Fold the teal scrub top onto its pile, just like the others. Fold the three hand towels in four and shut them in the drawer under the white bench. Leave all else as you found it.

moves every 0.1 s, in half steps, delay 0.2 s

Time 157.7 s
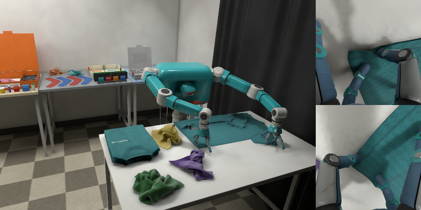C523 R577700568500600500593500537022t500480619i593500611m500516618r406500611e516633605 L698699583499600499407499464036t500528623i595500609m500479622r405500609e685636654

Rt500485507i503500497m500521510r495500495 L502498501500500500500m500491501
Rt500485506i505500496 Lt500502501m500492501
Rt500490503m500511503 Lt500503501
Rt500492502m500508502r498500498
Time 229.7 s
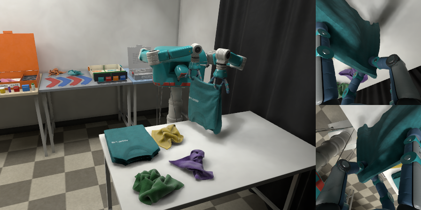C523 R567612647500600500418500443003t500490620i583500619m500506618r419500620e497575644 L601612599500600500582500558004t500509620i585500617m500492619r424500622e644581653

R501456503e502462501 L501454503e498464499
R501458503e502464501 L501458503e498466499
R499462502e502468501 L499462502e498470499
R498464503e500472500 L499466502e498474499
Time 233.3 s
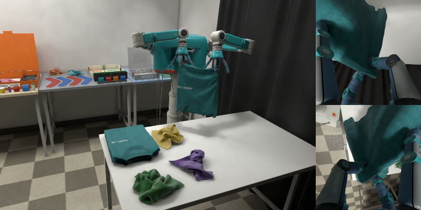C523 R540589632500596474466475409003t500490620i583500619m500506618r418500619e470548643 L595589611500596473534525590004t500509619i585500617m500492619r424500622e656556659

R464496481486478508500 L479496525486478508500
R464496479486478508500 L473496526488478509500
R467496478486478508500 L473496526488478509500
R465496480487478506500 L471496525487478506500
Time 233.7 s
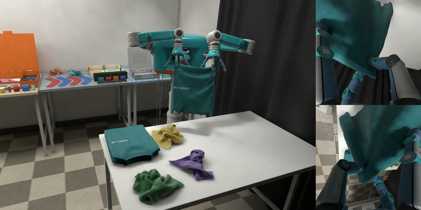C523 R533588626500593464483465408003t500490620i583500619m500506618r418500619e463547644 L590588616500593464517535592004t500509619i585500617m500492619r424500622e657556659

R465496480489478507500 L469496526487478506500
R470496480489480507500 L470496524489480507500
R475496483490484506500 L475496523490482506500
R481496489491488504500 L482498519493486505500
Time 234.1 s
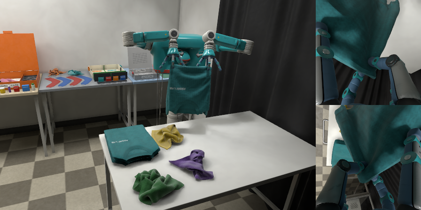C523 R526588621501590456499456410003t500490620i583500619m500506618r418500619e455547646 L584588620501590456502544590004t500509619i585500617m500491619r424500622e653557657

R486496492494490503500 L487496514495490504500
L491496507
hold
hold
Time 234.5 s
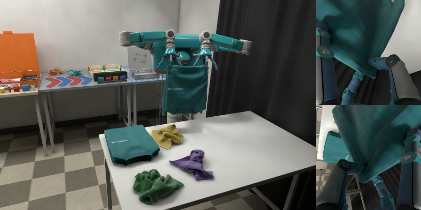C523 R523588619502588453505453412003t500490620i583500619m500506618r418500619e451548648 L582588622502588453495547588004t500509619i585500617m500491619r424500622e650557656

hold
hold
B500500497
B500500492
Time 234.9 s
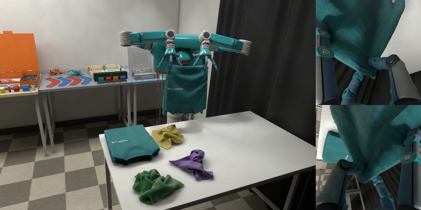C523 R524588619502588453505453412003t500490620i583500619m500506618r418500619e451548648 L582588622502588453495547588004t500509619i585500618m500491619r424500622e650557656

B500500484
L500496504 B500500475
R497496505 L497496505498500499500 B500499468
B500498463
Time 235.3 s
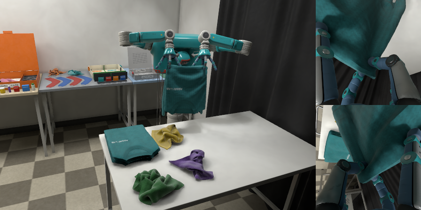C523 R519588621500588453500453412003t500490620i583500619m500506618r417500619e448548652 L577588621500588453500547588004t500509619i585500618m500491619r424500622e648557652

R497498501 B500497458
B500495452
B500494446
B500492441
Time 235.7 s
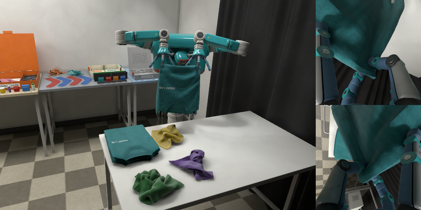C523 R505588626493588453488453412003t500490620i583500619m500506618r417500619e440548664 L563588618494588453512547587004t500509619i585500618m500491619r424500622e638557640

B500490438
R499498502 B501488433
B502486428
L496498499 B502483426
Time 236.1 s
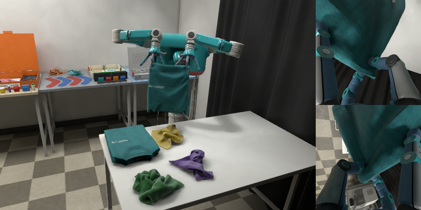C523 R490588634486588455474453416003t500490620i583500619m500506618r417500619e431548685 L546588617486588455526547584004t500508619i585500618m500491619r424500622e621557624

B502481425
R500496502 B502478425
B501475426
B501473426
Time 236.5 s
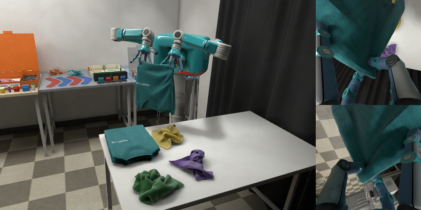C523 R470588649475588460454453424003t500490620i583500619m500506618r417500619e425548713 L519588619476588459546547575004t500509619i585500618m500491619r424500622e595557608

B501470423
L498498502 B501467424
B501464429
B500461433
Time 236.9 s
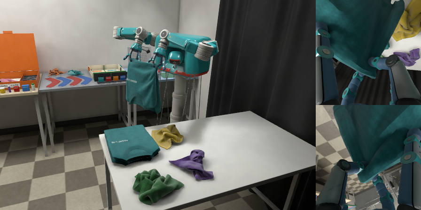C523 R451588673465588469434453441003t500490620i583500619m500506618r417500619e426548743 L489588629465588468565547559003t500509619i585500618m500492619r424500622e563557598

B500458441
B500455443
B500452444
B499450449
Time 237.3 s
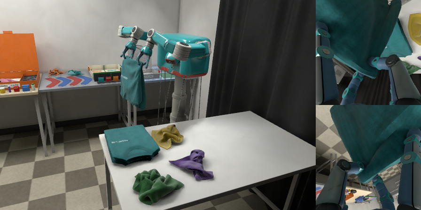C523 R441588692459588477424453456003t500490620i583500619m500506618r417500619e433548770 L470588641459588476576547544003t500509619i585500618m500492619r424500622e530557595

B498447454
B498444460
B498441465
B498439469
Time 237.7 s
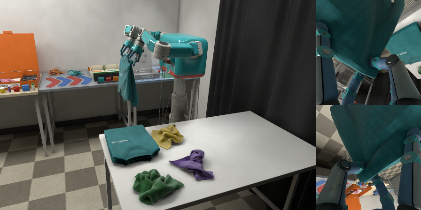C523 R435588714455588486416453474003t500490620i583500619m500506618r417500619e443548789 L452588658455588486584547526003t500509619i585500618m500492619r424500622e504557599

B498438471
B499437462
B500437449
B503436457
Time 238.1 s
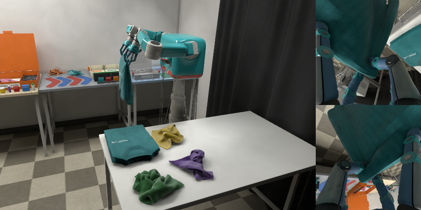C523 R436588722454588491414453481003t500490620i583500619m500506618r417500619e449548796 L448588665454588490586548519003t500509619i585500618m500492619r424500622e495557602

B505434481
B507434499
L506496492 B507432515
R507494497 L509494497 B509432516
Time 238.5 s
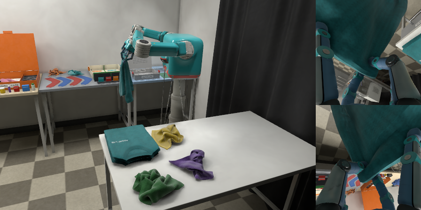C523 R435588732454588495412453489003t500490620i583500619m500506618r417500619e459548807 L441589674453588494588547511003t500509619i585500618m500492619r424500622e480557609

B515433510
B525433513
R488502499 B534434519
B542435521
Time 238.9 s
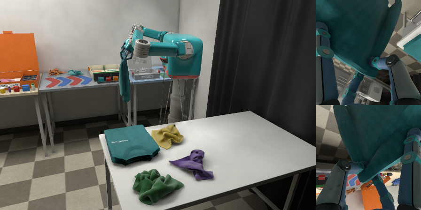C523 R432587733453588495413453490003t500490620i583500619m500506618r417500619e454548807 L438587676452588494587548510003t500509619i585500618m500492619r424500622e475557609

B550436522
B557437523
L502496501 B563438523
B568439523
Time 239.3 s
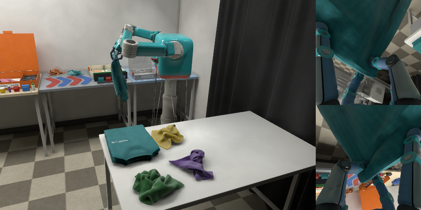C523 R409588731453588495412453490003t500490620i583500619m500506618r417500619e436548805 L416588673453588495587548510003t500509619i585500618m500492619r424500622e455557607

B572440524
B574442524
B575443524
B576444524
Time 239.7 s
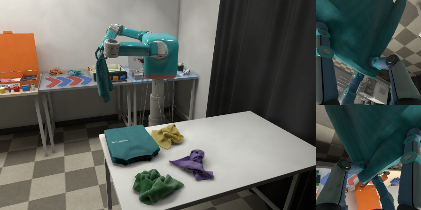C523 R380588728453588495412453490003t500490620i583500619m500506618r417500619e408548802 L386588670453588495588547510003t500509619i585500618m500492619r424500622e428557603

B574445524
B571446525
B567448525
R507496500 B562449525
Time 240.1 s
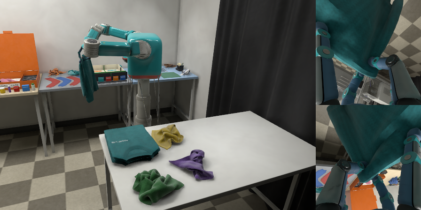C523 R354588725454588495412453490003t500490620i583500619m500506618r417500619e379548799 L361588667453588495588547510003t500509619i585500618m500492619r424500622e399557600

B555449525
B548450525
B540451525
B530451525
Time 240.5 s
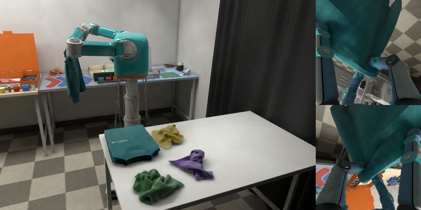C523 R333588722453588495412453490003t500490620i583500619m500506618r417500619e358548797 L339588665453588495588547510003t500509619i585500618m500492619r424500622e377557598

B521451525
hold
B507451529
B505452520
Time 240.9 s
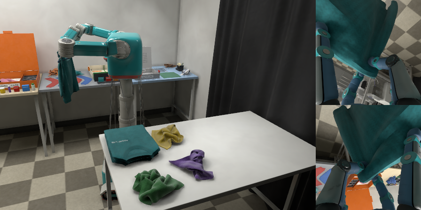C523 R325588717454588493413453486003t500490620i583500619m500506618r417500619e348548794 L334588660454588492587547514003t500509619i585500618m500492619r424500622e373557596

B506454506
B508455515
B510454532
L505496496 B511455547
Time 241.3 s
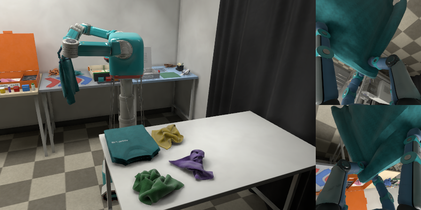C523 R324588716454588492413453485003t500490620i583500619m500506618r417500619e345548791 L334588658454588492587547515003t500509619i585500618m500492619r424500622e376557594

R506494495 L506496495 B511455559
B511457565
L501498499 B512459563
B514460568
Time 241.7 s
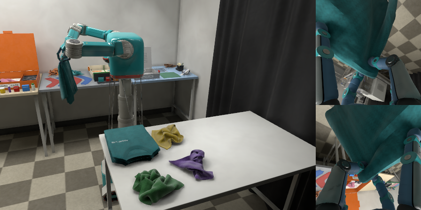C523 R323588704455588487415453476003t500490620i583500619m500506618r417500619e334548781 L339588648454588487585547524003t500509619i585500618m500492619r424500622e386557589

B515462581
R502498496 B516463590
B516466594
L502498499 B515468597
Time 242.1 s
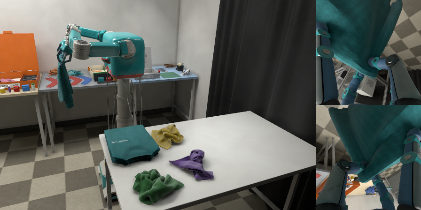C523 R320588687457588481420453464003t500490620i583500619m500506618r417500619e320548765 L344588634457588480580547536003t500509619i585500618m500492619r424500622e400557582

B515470602
B515473605
B515476607
R501498497 L501498497 B514479609
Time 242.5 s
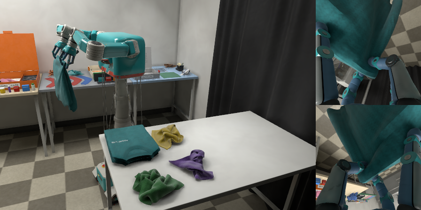C523 R322588660463588471431453446003t500490620i583500619m500506618r417500619e305548739 L358588614463588471569547554003t500509619i585500618m500492619r424500622e422557577

L500496500500498500500 B513482612
B513486613
L502498499 B513490609
B513493607
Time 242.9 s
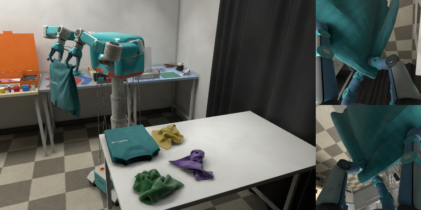C523 R329588635470588464444453431003t500490620i583500619m500506618r417500619e294548705 L374588599471588463555547569003t500509619i585500618m500492619r424500622e448557578

R502498498500498500500 L502498500 B513497604
B514500598
B515504593
Lm500523483 B516507588
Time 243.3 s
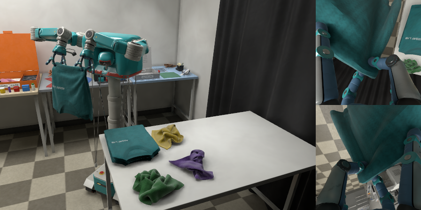C523 R349588606483588456469453417003t500490620i583500619m500506618r417500619e293548665 L403588585484588456531547583003t500509619i585500618m500492619r424500622e476557587

R500498500 L500498498 B517510583
B517513573
Lt500484489 B516516561
B515519551
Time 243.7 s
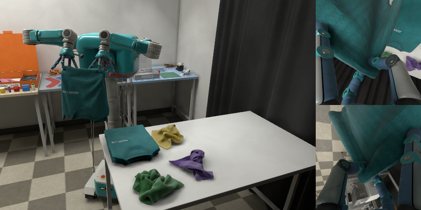C523 R374588584496588453494453412003t500490620i583500619m500506618r417500619e304548625 L432588579497588453506547588003t500509619i585500618m500492619r424500622e502557602

R497498503 B514521549
L500498500 B512524546
B511526543
R500496500500502500500 B510528537
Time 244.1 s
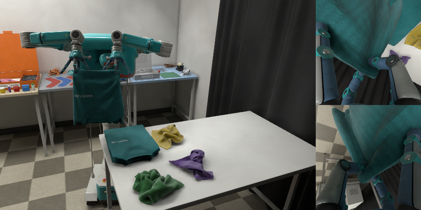C523 R392588572505588453510453412003t500490620i583500619m500506618r417500619e318548596 L450588578505588453490547588003t500509619i585500618m500492619r424500622e516557616

B508531532
B507533528
B506534524
B505536518
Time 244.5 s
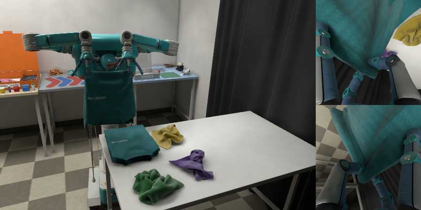C523 R410588565512588455524453415003t500490620i583500619m500506618r417500619e333548576 L466588580513588454476547585003t500509619i585500618m500492619r424500622e526557628

L500498500500502500500 B503538513
R497496503 L499496501 B502539507
B501540504
B500541500
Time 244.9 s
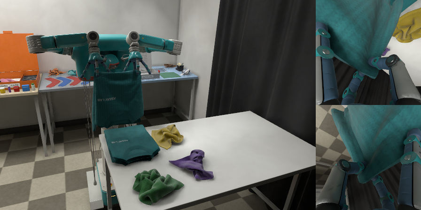C523 R422588561517588456532453418003t500490620i583500619m500506618r417500619e344548565 L476588582517588456468547582003t500509619i585500618m500492619r424500622e530557636

B499542500
B498542501
hold
hold
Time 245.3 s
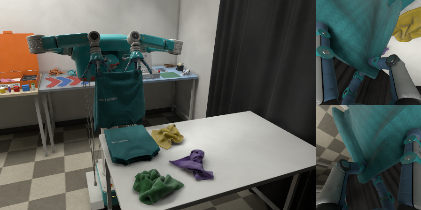C523 R421588561516588456531453417003t500490620i583500619m500506618r417500619e343548565 L475588581517588456469547583003t500509619i585500618m500492619r424500622e531557635

hold
hold
hold
hold
